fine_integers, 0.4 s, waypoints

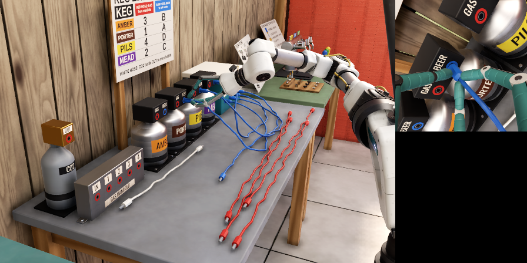R 672 -408 186, 83 -20 -52, -51 12 -85, 12, tips 0 -22 200, 10 0 194, -5 0 195. Base. Camera 357 980 643, 19 -91 -37, -98 -21 0
67226,-40839,18558,-14366,18102,-10186,1194,0,-2171,19962,1033,11,19416,-507,4,19456,0,0,0

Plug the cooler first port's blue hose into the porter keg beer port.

69488,-41397,18962,-14271,17914,-10337,2639,0,-2107,19938,-1126,-1039,18659,1801,-1285,18238,-11,0,0
